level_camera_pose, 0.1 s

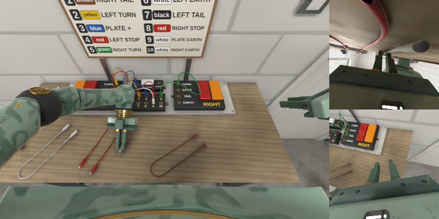R 404 394 280, -25 79 56, 91 -1 41, 26. L -178 590 199, -7 52 -85, 100 0 -9, 11. Base. Head 0 57. Camera 605, 0 84 54, 100 0 0
R601598320475579556591499541026 L455648300493552415600500491011 B500500500 E500500

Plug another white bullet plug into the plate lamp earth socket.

L455643300493553416600500491000
